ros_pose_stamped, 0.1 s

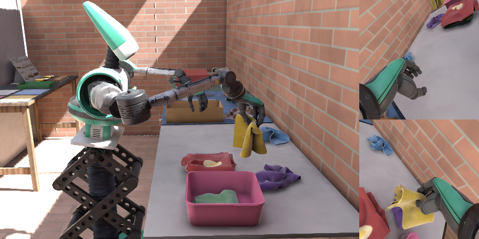R 609 -281 231, 9 4 -99, 91 40 10, 8, tips 11 41 122, 22 63 126, 3 64 127, -12 57 123, -27 56 109. L 439 326 140, 10 -10 -99, -73 67 -14, 40, tips 15 -19 124, 21 -75 125, 4 -74 125, -13 -74 122, -28 -77 109. Base. Camera 348 -1544 600, 0 96 -27, 100 0 -2
right_pose: {position: {x: 0.6086, y: -0.2815, z: 0.2307}, orientation: {x: 0.545, y: 0.837, z: 0.043, w: 0.028}}
right_gripper: {position: 0.0078}
right_thumb: {thumb_x: 0.0115, thumb_y: 0.0410, thumb_z: 0.1215}
right_index: {index_x: 0.0222, index_y: 0.0633, index_z: 0.1261}
right_middle: {middle_x: 0.0034, middle_y: 0.0643, middle_z: 0.1271}
right_ring: {ring_x: -0.0124, ring_y: 0.0568, ring_z: 0.1226}
right_little: {little_x: -0.0271, little_y: 0.0559, little_z: 0.1089}
left_pose: {position: {x: 0.4394, y: 0.3264, z: 0.1402}, orientation: {x: -0.403, y: 0.912, z: -0.064, w: 0.026}}
left_gripper: {position: 0.0403}
left_thumb: {thumb_x: 0.0152, thumb_y: -0.0191, thumb_z: 0.1243}
left_index: {index_x: 0.0208, index_y: -0.0745, index_z: 0.1254}
left_middle: {middle_x: 0.0041, middle_y: -0.0743, middle_z: 0.1253}
left_ring: {ring_x: -0.0128, ring_y: -0.0744, ring_z: 0.1220}
left_little: {little_x: -0.0280, little_y: -0.0767, little_z: 0.1094}
base: {forward: 0.0000, left: 0.0000, turn_left: 0.000}

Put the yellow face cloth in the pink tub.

right_pose: {position: {x: 0.6231, y: -0.3277, z: 0.2283}, orientation: {x: 0.592, y: 0.804, z: 0.042, w: 0.034}}
right_gripper: {position: 0.0000}
right_thumb: {thumb_x: 0.0193, thumb_y: 0.0702, thumb_z: 0.1065}
right_index: {index_x: 0.0197, index_y: 0.0410, index_z: 0.1173}
right_middle: {middle_x: 0.0044, middle_y: 0.0482, middle_z: 0.1199}
right_ring: {ring_x: -0.0116, ring_y: 0.0500, ring_z: 0.1199}
right_little: {little_x: -0.0272, little_y: 0.0558, little_z: 0.1089}
left_pose: {position: {x: 0.4393, y: 0.3264, z: 0.1403}, orientation: {x: -0.403, y: 0.912, z: -0.064, w: 0.026}}
left_thumb: {thumb_x: 0.0154, thumb_y: -0.0188, thumb_z: 0.1243}
left_middle: {middle_x: 0.0041, middle_y: -0.0739, middle_z: 0.1253}
left_little: {little_x: -0.0279, little_y: -0.0769, little_z: 0.1094}
base: {forward: 0.0000, left: 0.0001, turn_left: 0.000}
